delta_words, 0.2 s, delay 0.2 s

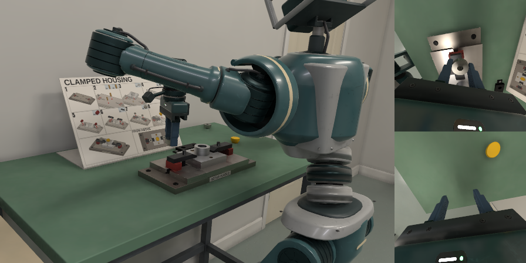R 321 300 1424, 0 100 0, -72 0 70, 60. L -56 308 1026, -1 100 0, -40 0 92, 35. Base. Camera 431, 2 26 97, 100 -7 0

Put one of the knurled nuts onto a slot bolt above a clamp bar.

R right 0 L right 40 down 12 away 24 ccw 12 tipright 1 close 11
